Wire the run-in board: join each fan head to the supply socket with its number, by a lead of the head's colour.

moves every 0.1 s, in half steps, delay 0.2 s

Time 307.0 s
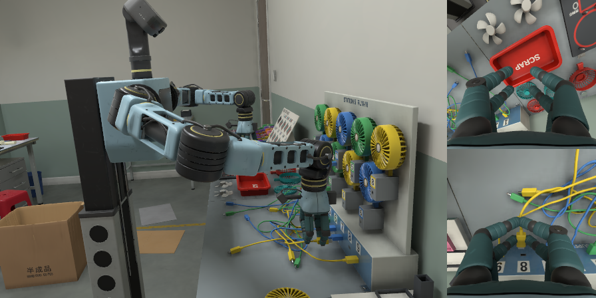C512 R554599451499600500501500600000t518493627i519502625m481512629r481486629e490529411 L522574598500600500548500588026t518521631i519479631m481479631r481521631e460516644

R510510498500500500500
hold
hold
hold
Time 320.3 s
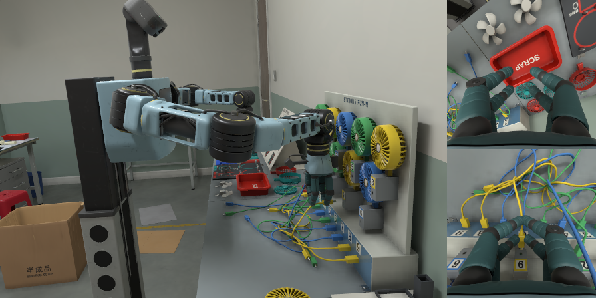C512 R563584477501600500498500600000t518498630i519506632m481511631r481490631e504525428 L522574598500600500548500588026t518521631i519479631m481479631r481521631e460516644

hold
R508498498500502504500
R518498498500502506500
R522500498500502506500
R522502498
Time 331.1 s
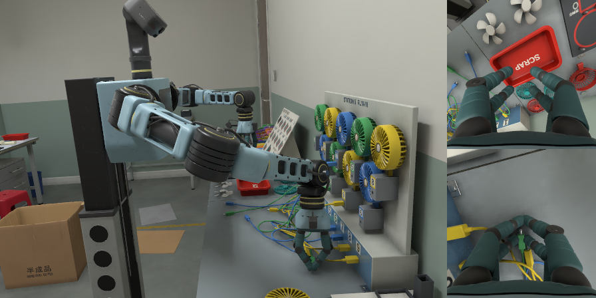C512 R550610443494597476403500523000t519499631i519507632m481510630r481489630e494531415 L522574598500600500548500588026t518521631i519479631m481479631r481521631e460516644

R428498509500560500500
R424498519500564502500
R426498527500566502500
R426500531500566502500t500531475i500456458m500460467r500541467
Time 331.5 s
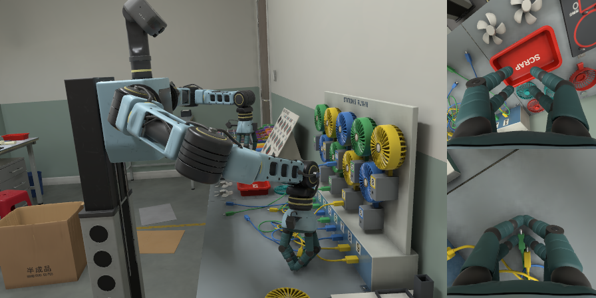C512 R540610444489597478413501549000t519499631i519507632m481510630r481489630e490530411 L522574598500600500548500588026t518521631i519479631m481479631r481521631e460516644

R430500535500562500500t500526481i500461468m500465476r500536476
R432500533500558500500t500520486i500468476m500472483r500529483
R438498523500544500500t500514491i500476485m500480490r500521490
R446496502t500507495i500486491m500489495r500512495
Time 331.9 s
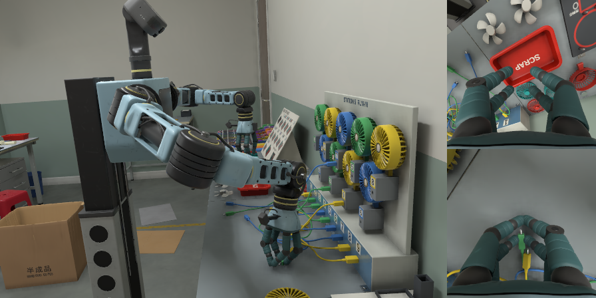C512 R528610449482597483435501576000t519499631i519508632m481510630r481489630e486531408 L522574598500600500548500588026t518521631i519479631m481479631r481521631e460516644

R458494470500502502500t500501498i500496497m500498499r500503499
R470494444500482502500
R483496426500470502500t500501499i500496498
R495498418500464500500m500496499
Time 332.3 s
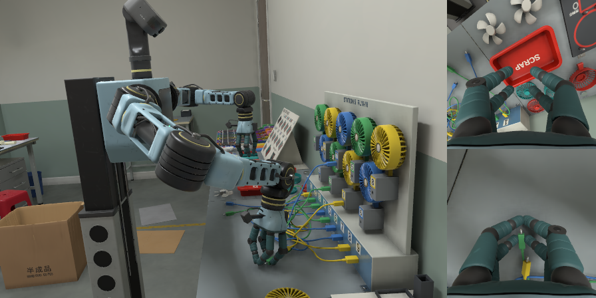C512 R521610449480597486445501583000t519496630i519509631m481512630r481488630e482531405 L522574598500600500548500588026t518521631i519479631m481479631r481521631e461516644

R505500418500464500500i500496498
R509502422500466500500
R509504438500472500500
R508504456500480500500
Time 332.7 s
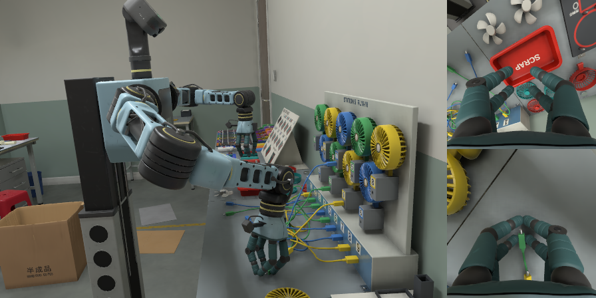C512 R520609436483597483431500572000t519496630i519509631m481513631r481488631e476528400 L522574598500600500548500588026t518521631i519479631m481479631r481521631e461516644

R504504476t500497500i500501499m500498499r500502499
Rt500487501i500509500m500502500r500497500
Rt500482501i500514501m500505501r500495501
R498500498i500512501r500495501
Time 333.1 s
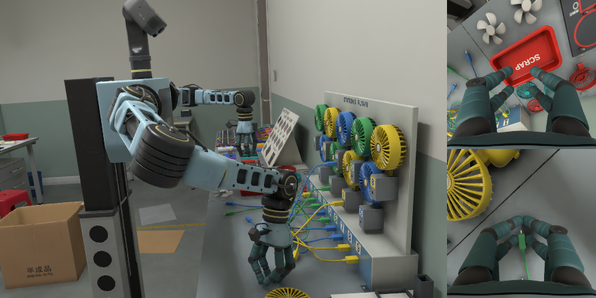C512 R522610429484597481423500564000t519494630i519509631m481513631r481487631e473526398 L522574598500600500548500588026t518521631i519479631m481479631r481521631e461516644

Rt500493499i500507500m500505500
Rt500499500i500502500m500505500r500497500
Rt500501500i500499500r500497500
Rt500502500m500502500
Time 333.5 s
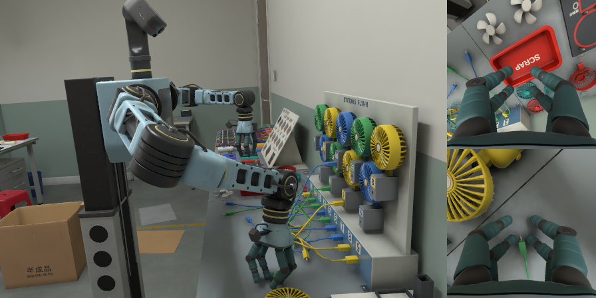C512 R522610429484597481423500564027t519478631i519521631m481517631r481483631e473526398 L522574598500600500548500588026t518521631i519479631m481479631r481521631e461516644

Ri500498500
Rm500500501
R498498500t500501500
R498494500i500499500
R498484500t500501500r500500501
R498476500t500501500i500499500m500499500r500501500
R498478500i500499500
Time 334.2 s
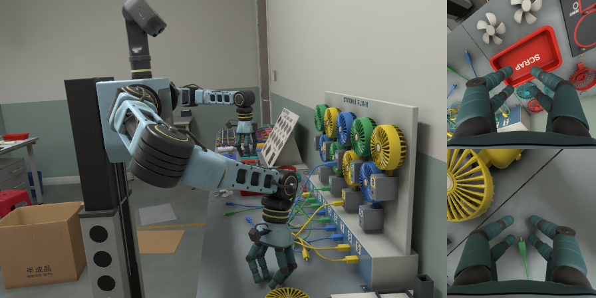C512 R522610429484597481423500564022t519481631i519519631m481519632r481481631e473526398 L522574598500600500548500588026t518521631i519479631m481479631r481521631e461516644

hold
hold
hold
hold
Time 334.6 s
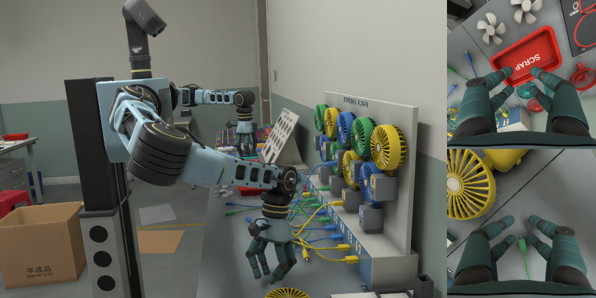C512 R522607429485597481423500564021t519482631i519518631m481518632r481482631e472525398 L522574598500600500548500588026t518521631i519479631m481479631r481521631e461516644

R500486506
R502474516
R506462538500502500500
R513460562e536500518
R519468584500504500500e554506530
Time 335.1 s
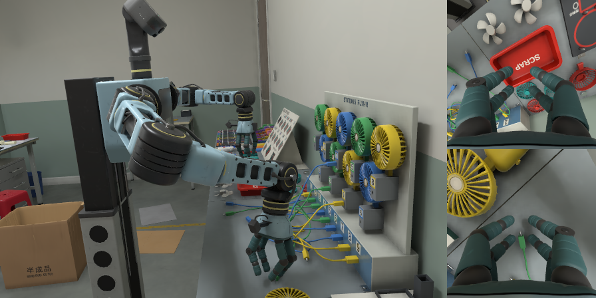C512 R522605430484597481423500564020t519482631i519518631m481518632r481482631e473525398 L522574598500600500548500588026t518521631i519479631m481479631r481521631e461516644

R523480598
R523492596
R519498584500502500500
R512502558
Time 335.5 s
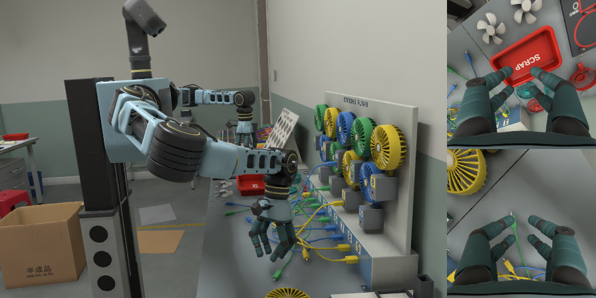C512 R525600443484597481424500566020t519482631i519518631m481518632r481482631e479526401 L522574598500600500548500588026t518521631i519479631m481479631r481521631e461516644

R506504532
hold
hold
hold
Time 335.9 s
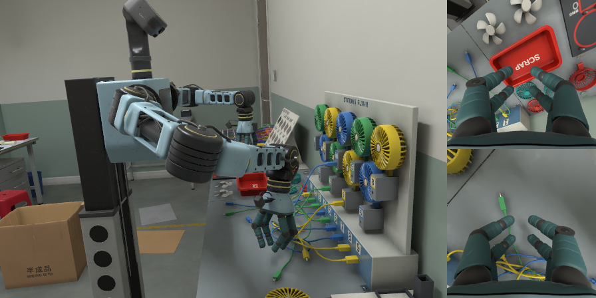C512 R527601452484597481425500566020t519482631i519518631m481518632r481482631e486528407 L522574598500600500548500588026t518521631i519479631m481479631r481521631e461516644

hold
R512500490500490500500
R528498478500476500500
R552498462500456500500
R570498451500444500500
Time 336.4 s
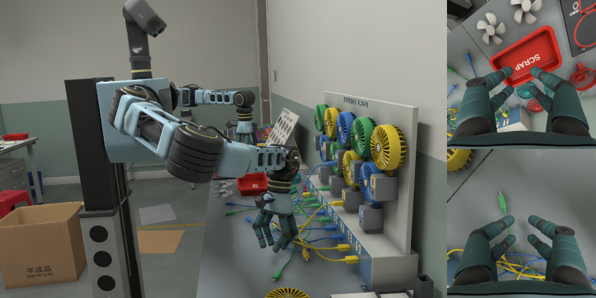C512 R528601452484597481424500564020t519482631i519518631m481518632r481482631e487529407 L522574598500600500548500588026t518521631i519479631m481479631r481521631e461516644

R574500449500440500500
R566502455500446500500
R546504470500462498500
R526504484
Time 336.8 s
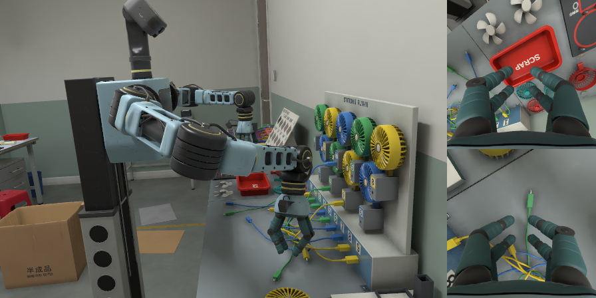C512 R538601445489597478409499541020t519482631i519518631m481518632r481482631e488528408 L522574598500600500548500588026t518521631i519479631m481479631r481521631e461516644

hold
R504502498
hold
hold
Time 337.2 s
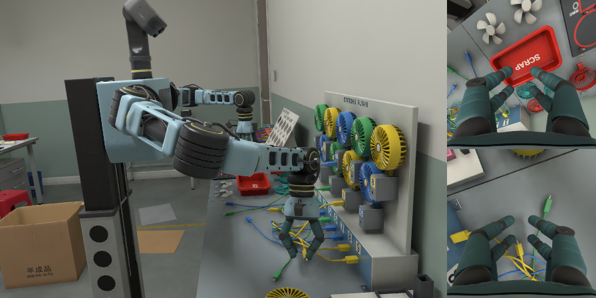C512 R543602442493597477404500529020t519482631i519518631m481518632r481482631e489527409 L522574598500600500548500588026t518521631i519479631m481479631r481521631e460516644

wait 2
R500510502500496500500t500499500i500501500m500501499r500499500
R506524504500494500500
R510536508500488500500
R516540514500484500500m500501500r500499500
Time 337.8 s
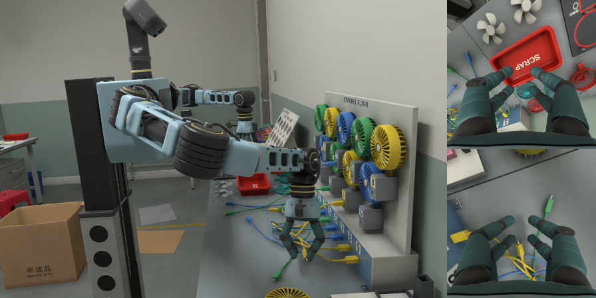C512 R544602442493597476404500528021t519481631i519519631m481518631r481482631e489528409 L522574598500600500548500588026t518521631i519479631m481479631r481521631e460516644

R516536520500482500500
R514526524500482500500
R510516528500486498500
R506508530
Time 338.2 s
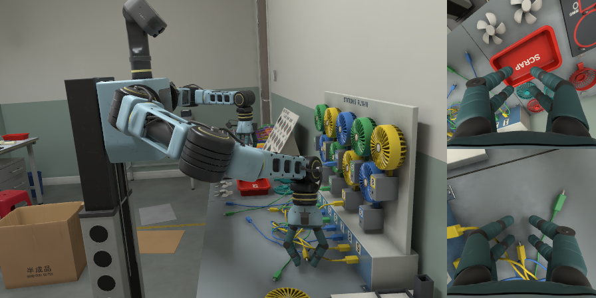C512 R546608444494597476402499521022t519481631i519519631m481519631r481481631e492530412 L522574598500600500548500588026t518521631i519479631m481479631r481521631e460516644

R504504528
R502500524500498500500
hold
hold
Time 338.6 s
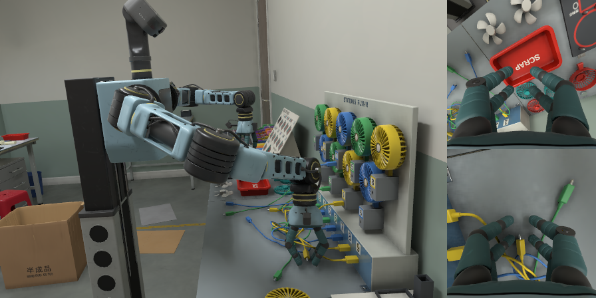C512 R547610449496597476401500516022t519481631i519519631m481519631r481480631e494532415 L522574598500600500548500588026t518521631i519479631m481479631r481521631e460516644

hold
Rt500504500i500494500m500496500r500505500
R498500502
Rt500504500m500496500r500505500
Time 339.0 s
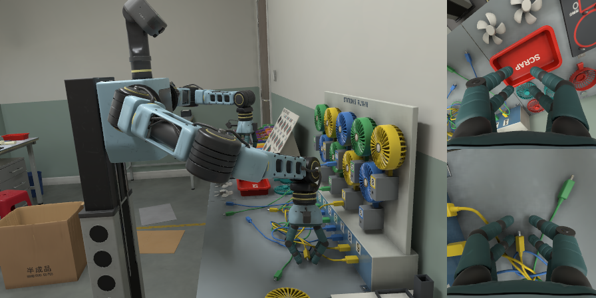C512 R548610450496597475401500516022t519481631i519519631m481519631r481480631e495532416 L522574598500600500548500588026t518521631i519479631m481479631r481521631e460516644

Rt500504500i500494500m500496500r500505500
Rt500504500i500494500m500496500r500503500
Rt500504500m500501500r500501500
Rt500504501i500494500m500501500
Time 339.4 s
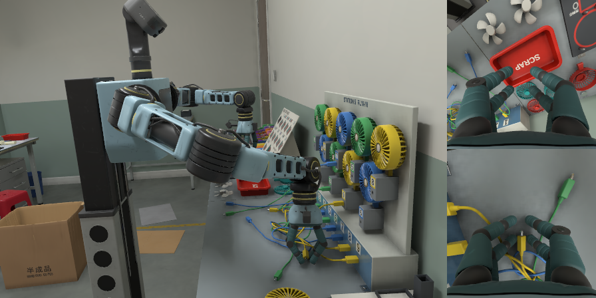C512 R548610450496597476401500516010t519486631i519512631m481515631r481485632e495532416 L522574598500600500548500588026t518521631i519479631m481479631r481521631e460516644

Rt500504501i500494500
Rt500505500i500494500r500500499
Rt500506500i500494500
Rt500507500
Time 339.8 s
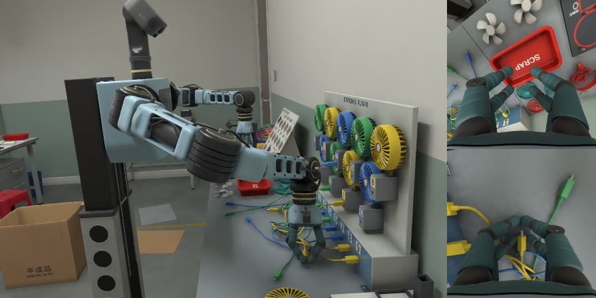C512 R548610450496597476401500516000t519491632i519506631m481516631r481485632e495532416 L522574598500600500548500588026t518521631i519479631m481479631r481521631e460516644

Rt500507499i500495499
Rt500506497i500490496m500493498r500506498
Rt500517490i500473484m500476489r500523490
Rt500528481i500459467m500461475r500538476
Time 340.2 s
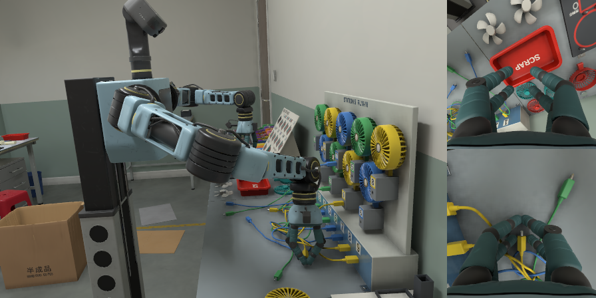C512 R548610450496597476401500516000t519494633i519506633m481516631r481484631e495532416 L522574598500600500548500588026t518521631i519479631m481479631r481521631e460516644

Rt500535473i500452451m500454462r500546462
hold
Rt500533474r500543463
Rr500542464
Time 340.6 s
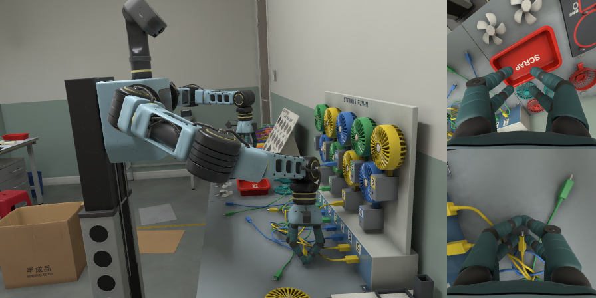C512 R548610450496597476401500516000t519496631i519505633m481512630r481489630e495532416 L522574598500600500548500588026t518521631i519479631m481479631r481521631e460516644

hold
Rt499532475
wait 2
R494500496500504500500t500532475
R488496494500510500500
R474494488500524500500e492492488
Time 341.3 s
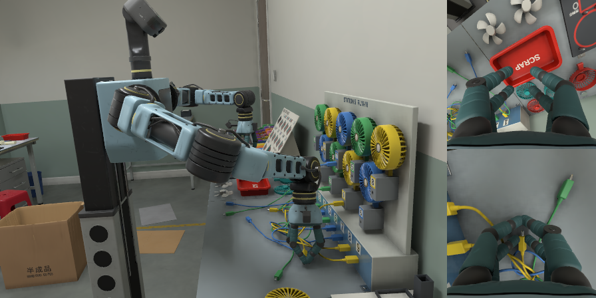C512 R548610450496597476401500516000t518496630i519505633m481512630r481489630e495532416 L522574598500600500548500588026t518521631i519479631m481479631r481521631e461516644

R462492484500536500500t500530477i500454456m500459467r500540468
R448494480500550500500t500530478i500454457m500463470r500536472
R438492483500558500500t500530477i500454455m500463469r500536470
R428492485500562500500t500531477i500453454m500462468r500537469
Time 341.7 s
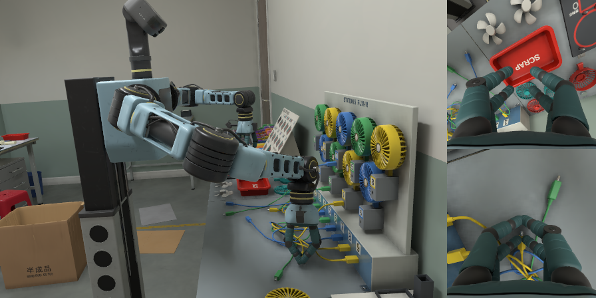C512 R544609449493597476404500528000t519496630i519505633m481508629r481493628e493531415 L522574598500600500548500588026t518521631i519479631m481479631r481521631e460516644

R422494491500560500500t500526481i500458463m500467475r500532476
R418498495500558502500t500521486i500465473m500473483r500526484
R418498499500556502500t500515491i500472482m500481490r500518491
R416500501500554502500t500508495i500482489m500490495r500509496
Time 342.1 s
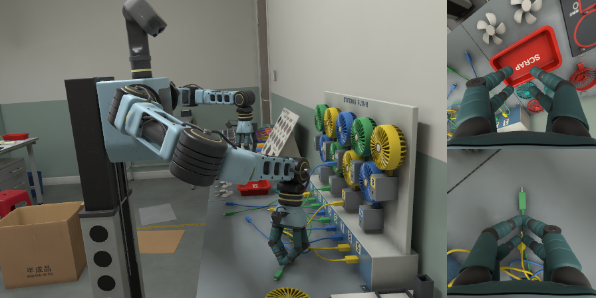C512 R533608447487597480418501557000t519496630i519505633m481508629r481493628e488531409 L522574598500600500548500588026t518521631i519479631m481479631r481521631e460516644

R416500503500550502500t500502498i500492495m500499500r500500501
R414502507500542502500t500501498i500494496m500501500r500499500
R416502509500534502500i500495497
R418502511500528500500t500501498i500499497r500499500
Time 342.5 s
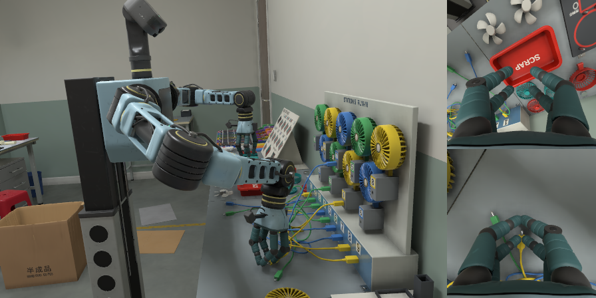C512 R520608447481597484437500578000t519493630i519505632m481507629r481492629e481530404 L522574598500600500548500588026t518521631i519479631m481479631r481521631e461516644

R420502511500524500500t500502499
R424504509500522500500
R430506509500518502500t500496501i500503501m500499502r500500502
R444508506500514502500t500497501
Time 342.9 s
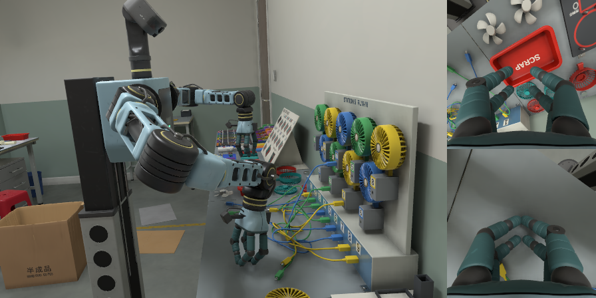C512 R508609449480597487450501587000t519493629i519506631m481509629r481491629e475529400 L522574598500600500548500588026t518521631i519479631m481479631r481521631e461516644

R462508502t500487501i500514501m500508502r500492502
R478506500t500487501i500514501m500510501r500490501
R490504500t500490500i500511500m500509500
Rt500496500
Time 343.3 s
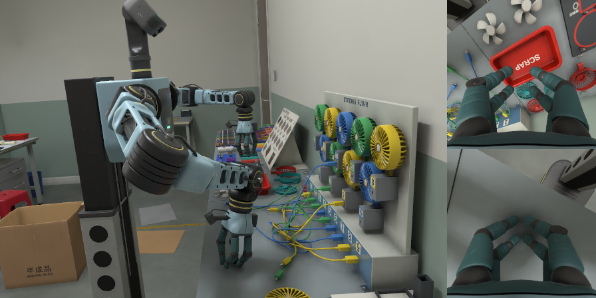C512 R500610449478597489457501590011t519485631i519513632m481512631r481488631e470529398 L522574598500600500548500588026t518521631i519479631m481479631r481521631e461516644

Rt499500500i500501499r500498500
Rt500501500
Ri500499500
R498498500t500501500i500499500
R498494500t500501500
R498484500i500499500
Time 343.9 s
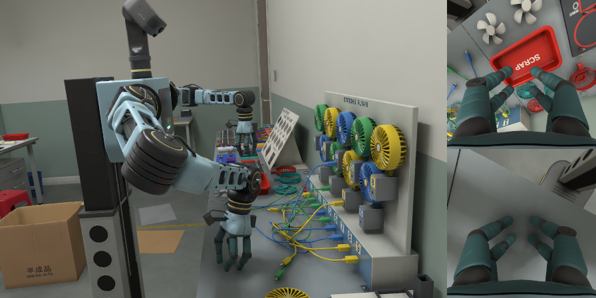C512 R499610449478597489457500590024t519480631i519520631m481518631r481482631e470529398 L522574598500600500548500588026t518521631i519479631m481479631r481521631e461516644

R498474498t500501500i500499500
R498474498
Ri500499500
R498492500
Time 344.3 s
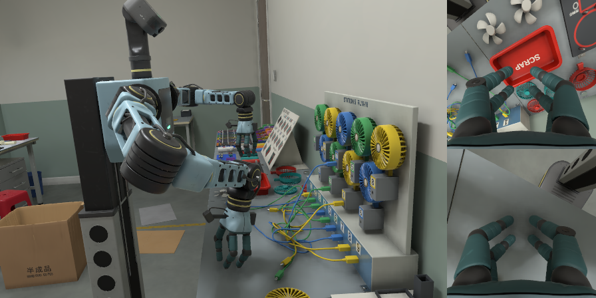C512 R499608449478597489457500590022t519481631i519519631m481518631r481482631e470528397 L522574598500600500548500588026t518521631i519479631m481479631r481521631e461516644

hold
hold
R498490500i500499500r500501500
R498480502t500504499i500492498m500492498r500508498
R502462512502492498500t500502500i500498500m500498500r500502500
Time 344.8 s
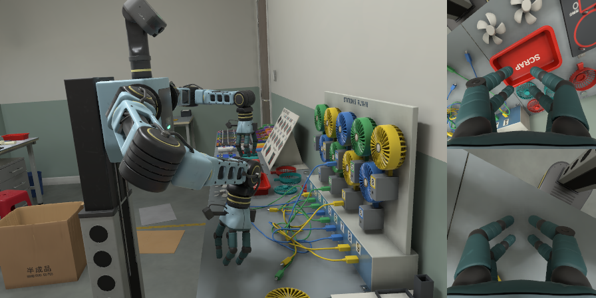C512 R499606449478597489457500590021t519481631i519519631m481518631r481482631e469527397 L522574598500600500548500588026t518521631i519479631m481479631r481521631e461516644

R508450530502480496500t500506498i500490496m500490496r500510496e522492508
R521442562504456494500t500499501i500501501m500501501r500499501e550500522
R531442594506434490500t500499501i500503501m500502501r500497501
R541446626510412490500i500505502
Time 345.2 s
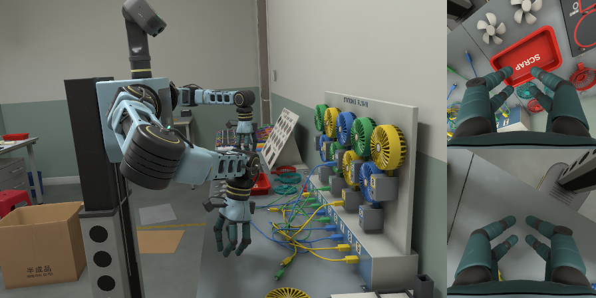C512 R500601452480597489452500588011t519485630i519512630m481513629r481488630e470526397 L522574598500600500548500588026t518521631i519479631m481479631r481521631e461516644

R545452644514400488500m500503501
R549462654516394490500
R549474656518392490500
R549496654520390494500
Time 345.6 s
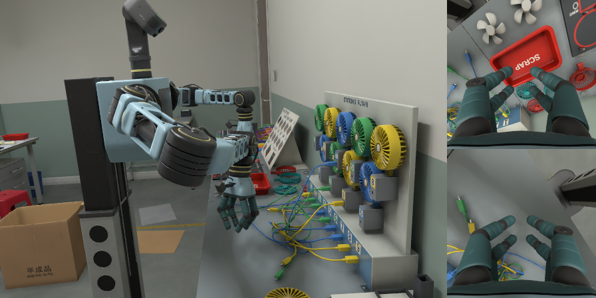C512 R506593471490599487418500557017t519483631i519516631m481516631r481484631e483529405 L522574598500600500548500588026t518521631i519479631m481479631r481521631e461516644

R547514652520394496500e579514607
R541534640518404498500
R533546626516420498500
R519554600512444500500
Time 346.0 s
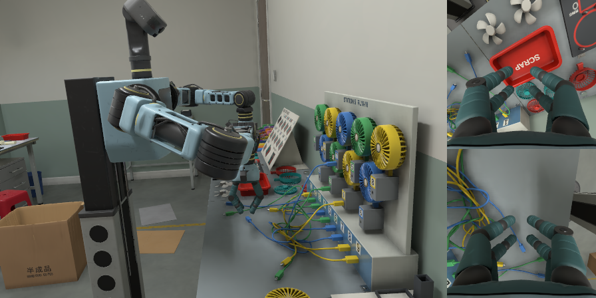C512 R514592495499600493400499503017t519483631i519516631m481516631r481483631e498532421 L522574598500600500548500588026t518521631i519479631m481479631r481521631e461516644

R507554574508466500500
R498546548
R496536528504494498500
R496524514
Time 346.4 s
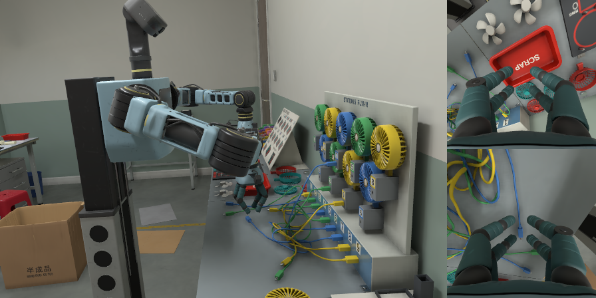C512 R518600511500600498404499473017t519483631i519516631m481516631r481483631e505536435 L522574598500600500548500588026t518521631i519479631m481479631r481521631e461516644

R496514506
hold
hold
hold
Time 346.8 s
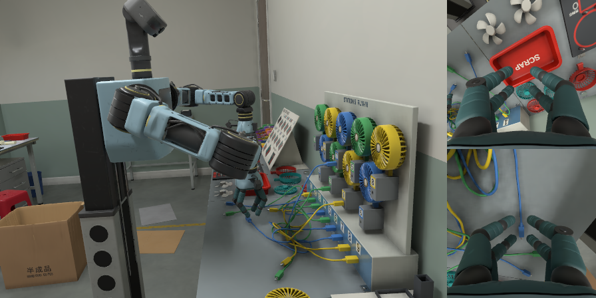C512 R517604513500600499404500471017t519483631i519516631m481516631r481483631e505538439 L522574598500600500548500588026t518521631i519479631m481479631r481521631e461516644

hold
R500514496500498500500
R502530496498496500500
R502542496
R500542498t500505500i500495500m500495500r500505500
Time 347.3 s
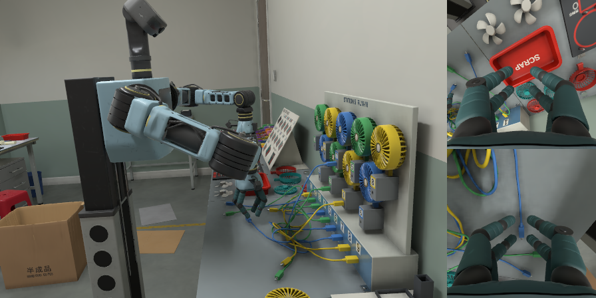C512 R517605513500600500404500471017t519483631i519516631m481516631r481483631e505538439 L522574598500600500548500588026t518521631i519479631m481479631r481521631e461516644

R498534498
R498522498t500505500i500495500m500495500r500505500
Rt500505500i500495500m500495500r500505500
Rt500505500i500495500m500501500r500501500
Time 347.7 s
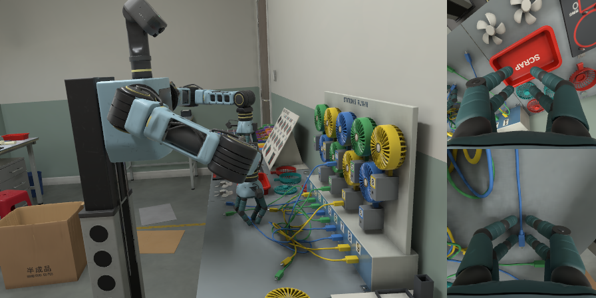C512 R518611513500600499405500470009t519487631i519513631m481513631r481487631e504541440 L522574598500600500548500588026t518521631i519479631m481479631r481521631e461516644

R498504498t500505500i500495500
Rt500505500i500495500
Rt500509495i500486493m500483493r500516493
Rt500521487i500468478m500465479r500534479
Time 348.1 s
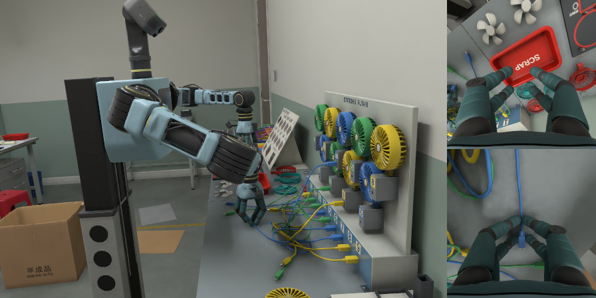C512 R518611513500600499405500470000t519492631i519508631m481513631r481488631e504541440 L522574598500600500548500588026t518521631i519479631m481479631r481521631e461516644

Rt500531476i500456459m500453461r500546461
Rt500532476i500457459m500453460r500546460
hold
Rt500529478m500454460
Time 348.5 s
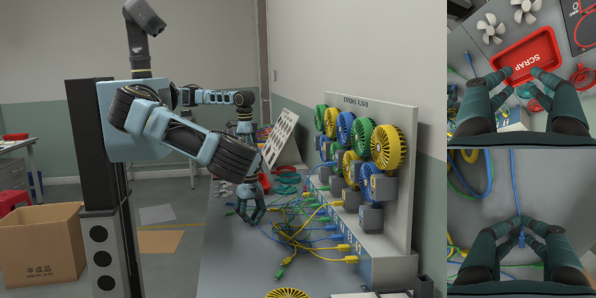C512 R518612513500600499405500470000t519495630i519505630m481511631r481490631e504541440 L522574598500600500548500588026t518521631i519479631m481479631r481521631e461516644

hold
Ri500459461
hold
R498496498
R498488496
R498468494500502500500
R500446486500506500500
R504424464500520500500
R507408438500538500500
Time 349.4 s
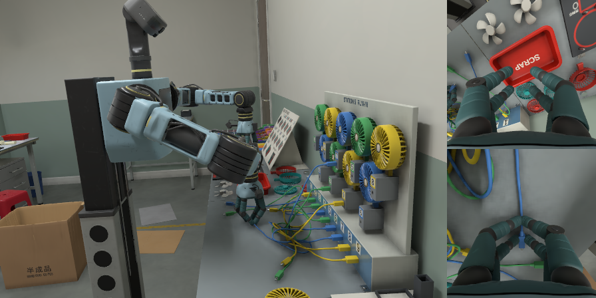C512 R518610513500600499405500470000t519495629i519504630m481511631r481490631e504540440 L522574598500600500548500588026t518521631i519479631m481479631r481521631e461516644

R515406406502562500500
R523410378502582500500
R531420360502600500500
R537428348500612500500
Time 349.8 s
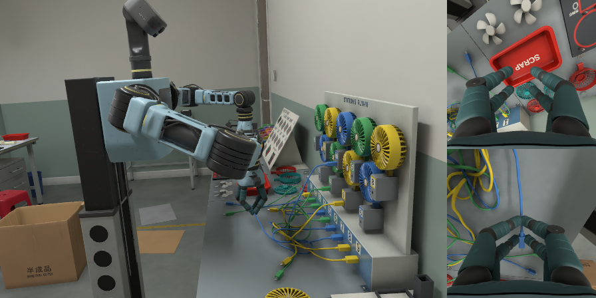C512 R519598506500600499401500486000t519495629i519504630m481511631r481490631e503535431 L522574598500600500548500588026t518521631i519479631m481479631r481521631e461516644

R545440344498622500500
R551450344498628500500e427458413
R561462343498634500500e433460429
R571470347500634500500
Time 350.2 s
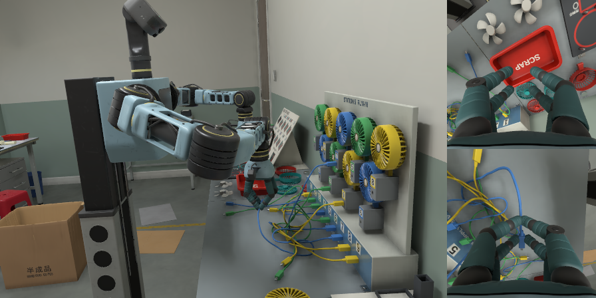C512 R525586484501600500409500540000t519495629i519504630m481511631r481490631e493529414 L522574598500600500548500588026t518521631i519479631m481479631r481521631e460516644

R585476361500622500500
R597480379500606500500
R611488407498584500500
R617496431498562500500
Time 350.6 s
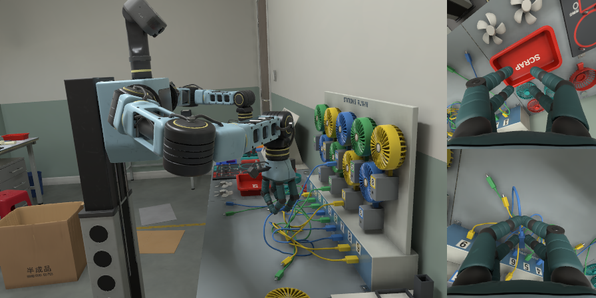C512 R535581461500600500456500590000t519495629i519504630m481511631r481490631e484524404 L522574598500600500548500588026t518521631i519479631m481479631r481521631e460516644

R612508457498540500500
R596516473498524500500
R570520485498512498500
R546520494
